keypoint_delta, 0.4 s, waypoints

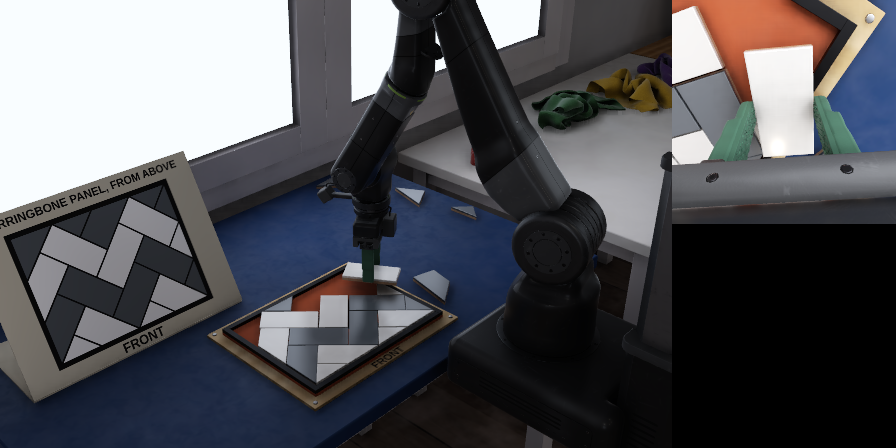R 54 848 1402, 1 100 0, 23 0 97, 50. Base. Camera 903, -1 47 88, 100 1 0

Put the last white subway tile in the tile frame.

R456508484514499502485500494 B500500500
